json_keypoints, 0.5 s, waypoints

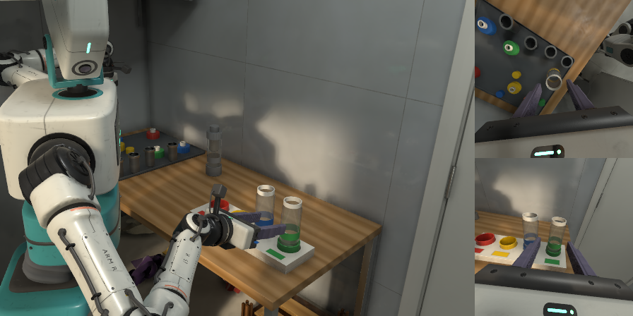R 488 -64 979, 79 53 -31, 56 -83 0, 68. L 89 598 1036, 0 -1 -100, -31 -95 1, 66. Camera 187 -981 1547, 21 90 -38, 98 -22 4
{"right": {"points": [393.1, -128.1, 1015.9, 463.4, -27.9, 979.1, 512.5, -100.8, 979.3]}, "left": {"points": [88.9, 599.1, 1155.6, 75.9, 557.5, 1035.8, 102.2, 639.3, 1035.4]}}

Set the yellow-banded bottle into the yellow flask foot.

{"right": {"points": [393.1, -128.1, 1016.3, 463.4, -27.9, 979.4, 512.5, -100.8, 979.7]}, "left": {"points": [89.3, 599.1, 1058.3, 76.3, 557.6, 938.5, 102.6, 639.4, 938.1]}}
